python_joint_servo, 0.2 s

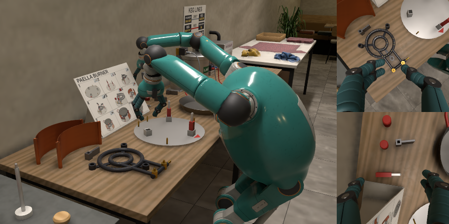R joints 143 70 -114 72 108 -90 -154, 608 -364 147, -1 -20 -98, -100 4 0, 126, tips 0 -72 146, 12 71 146, -12 70 147. L joints 123 121 -65 117 -53 91 -115, 386 359 235, 19 -30 -94, -84 -55 0, 34, tips 0 26 146, 12 -25 146, -12 -25 147. Torso joints 349. Base. Camera 75 1424 650, 20 -92 -34, -97 -22 1
right.servo_j([2.498, 1.224, -1.986, 1.255, 1.887, -1.574, -2.680])
right.gripper.move(0.126)
right.move_thumb(0.000, -0.072, 0.146)
right.move_index(0.012, 0.071, 0.146)
right.move_middle(-0.012, 0.070, 0.147)
left.servo_j([2.143, 2.117, -1.136, 2.048, -0.926, 1.581, -2.006])
left.gripper.move(0.034)
left.move_thumb(0.000, 0.026, 0.146)
left.move_index(0.012, -0.025, 0.146)
left.move_middle(-0.012, -0.025, 0.147)
torso.move(0.349)
base.move(0.000, 0.000, 0.000)

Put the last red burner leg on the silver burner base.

right.servo_j([2.388, 1.231, -1.934, 1.223, 1.939, -1.466, -2.689])
right.move_middle(-0.012, 0.071, 0.147)
left.servo_j([2.144, 2.118, -1.136, 2.047, -0.925, 1.581, -2.006])
left.move_thumb(0.000, 0.027, 0.146)
